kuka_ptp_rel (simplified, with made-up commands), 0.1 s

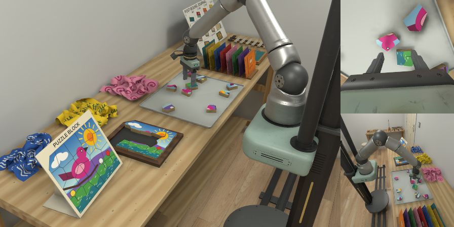R joints 37 46 22 96 -24 43 -61, 551 -202 864, 0 0 -100, 84 -54 0, 66. Torso joints 541. Base. Camera -132 1209 1651, 41 -74 -53, -87 -49 1

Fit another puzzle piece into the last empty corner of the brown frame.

PTP_REL {A1 0.71, A2 0.83, A3 -0.17, A4 -1.19, A5 0.08, A6 0.42, A7 -0.90}
